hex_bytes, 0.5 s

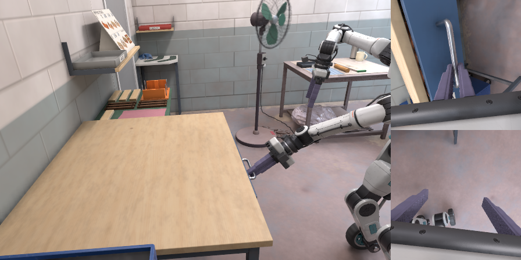R 549 477 1287, -17 98 5, 29 0 96, 128. L 198 651 928, -79 61 -5, 61 79 4, 12. Base. Camera 694, -2 43 90, 100 5 0

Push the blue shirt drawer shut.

800800800800800800000802796877800800800FFF800800800
